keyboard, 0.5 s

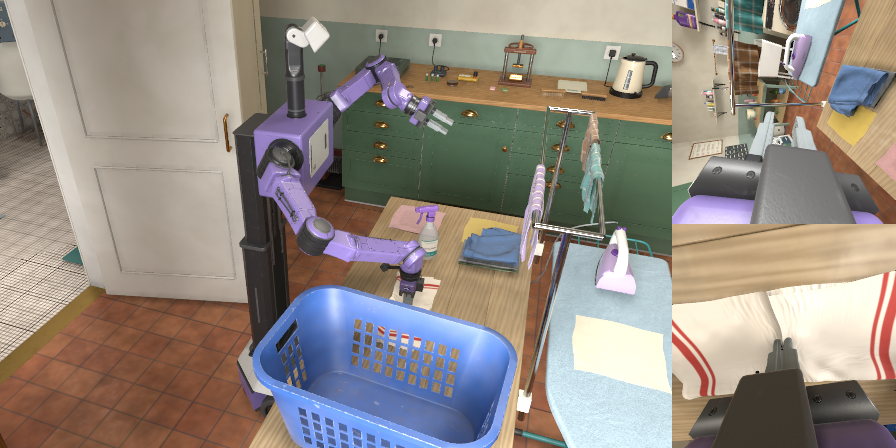R 231 1218 1441, 0 100 0, -29 0 -96, 2. L 377 737 1816, 85 43 -31, -40 91 14, 28. Base. Camera 2032, 0 53 85, 100 1 0

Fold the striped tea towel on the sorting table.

R> a2 z15
